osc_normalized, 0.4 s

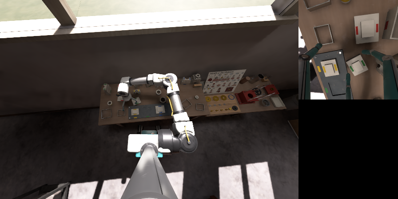R 389 205 76, -1 0 -100, 82 -57 -1, 133, tips 0 -103 197, 51 29 200, -50 29 200. Base. Camera 46 -2 1060, 36 1 -93, 1 -100 0

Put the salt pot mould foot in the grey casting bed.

[0.304, 0.243, -0.003, -0.006, -0.003, -0.863, -0.53, 0.000, 0.000, 0.000, 0.000, 0.000, 0.000, 0.000, 0.000, 0.000, 0.000, 0.000, 0.000]
